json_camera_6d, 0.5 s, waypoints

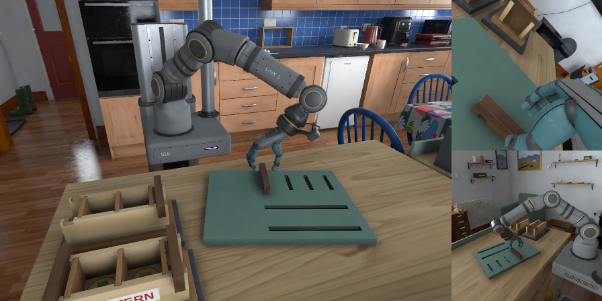R 106 45 742, 0 89 45, -100 -1 1, 38, tips 13 14 104, 18 65 105, 3 65 105. Base. Camera 444, 0 -89 -45
{"arm": {"position": [0.106, 0.045, 0.742], "rotation": [-0.008, 0.453, -0.892, -1.000, -0.007, 0.005], "gripper": 0.038, "thumb": [0.013, 0.014, 0.104], "index": [0.018, 0.065, 0.105], "middle": [0.003, 0.065, 0.105]}, "base": [0.000, 0.000, 0.000]}

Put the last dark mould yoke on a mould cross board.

{"arm": {"position": [0.106, 0.049, 0.744], "rotation": [-0.006, 0.454, -0.891, -1.000, -0.003, 0.005], "gripper": 0.038, "thumb": [0.013, 0.014, 0.104], "index": [0.018, 0.065, 0.105], "middle": [0.003, 0.066, 0.105]}, "base": [0.000, 0.000, 0.000]}
